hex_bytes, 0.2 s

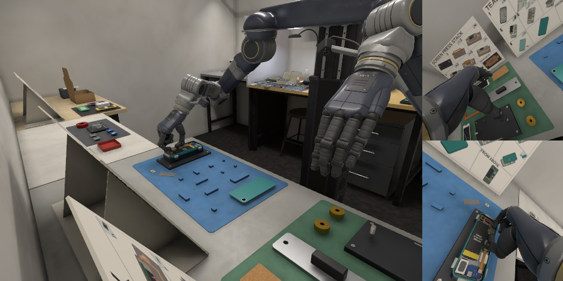R -153 352 790, 0 100 0, -81 0 -59, 5, tips 18 32 106, 18 61 107, 6 43 69, -10 42 60, -22 40 55. L 208 194 387, 0 100 0, 77 0 63, 96, tips 15 12 123, 21 -106 124, 4 -106 125, -13 -107 122, -28 -104 102. Base. Camera 386, -2 38 93, 100 5 0

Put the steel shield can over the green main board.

800800800800800800EA68007D28037FF832806800800800800800800800800800800800800800800800000800800800800800800800800800800800800800800800800800800
